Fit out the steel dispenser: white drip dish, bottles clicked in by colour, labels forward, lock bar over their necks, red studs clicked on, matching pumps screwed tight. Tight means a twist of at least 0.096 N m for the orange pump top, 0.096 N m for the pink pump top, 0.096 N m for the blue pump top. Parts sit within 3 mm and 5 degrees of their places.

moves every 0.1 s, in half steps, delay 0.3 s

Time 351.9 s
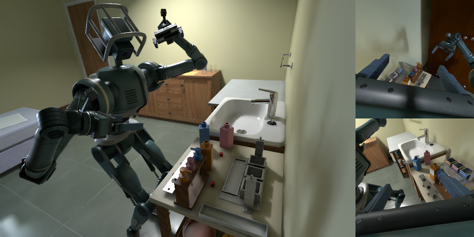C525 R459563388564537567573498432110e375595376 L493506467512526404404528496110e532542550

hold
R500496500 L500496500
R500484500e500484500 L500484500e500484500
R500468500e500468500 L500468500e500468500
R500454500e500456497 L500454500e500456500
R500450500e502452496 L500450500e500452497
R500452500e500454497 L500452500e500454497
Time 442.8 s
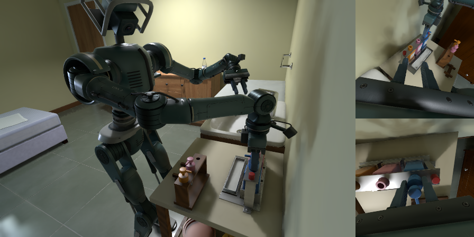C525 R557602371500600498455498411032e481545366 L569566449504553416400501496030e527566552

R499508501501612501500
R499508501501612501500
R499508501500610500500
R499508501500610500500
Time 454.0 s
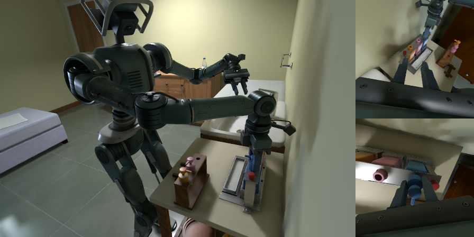C525 R557603371500600498483498401032e481545366 L569566449504553416400501496030e527566552

R499502501500610500500
R499502501500610500500
R499502499500610500500
R500502500501610501500
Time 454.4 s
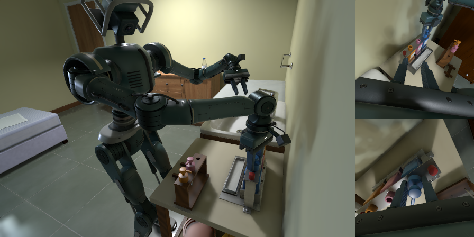C525 R557603371500600498416499446032e481546366 L569566449504553416400501496030e527566552

R500502500501610501500
R499502501500610500500e501514504
R499502501500606500500
R500502500500586500500
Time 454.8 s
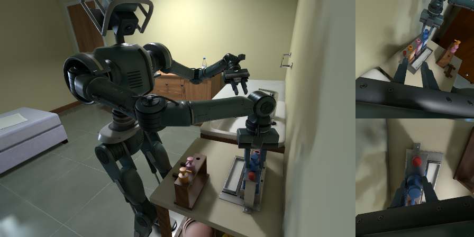C525 R557604371500600498403501525032e481547367 L569566449504553416400501496030e527566552

R500502500500560500538
R499502499500532500500
hold
R500498500
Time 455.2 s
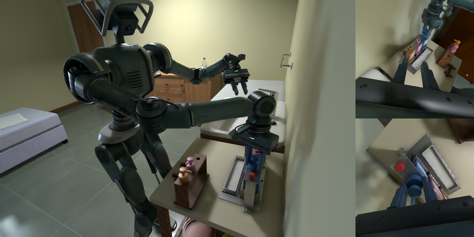C525 R557604371500600498446502584032e481550367 L569566449504553416400501496030e527566552

hold
hold
hold
hold
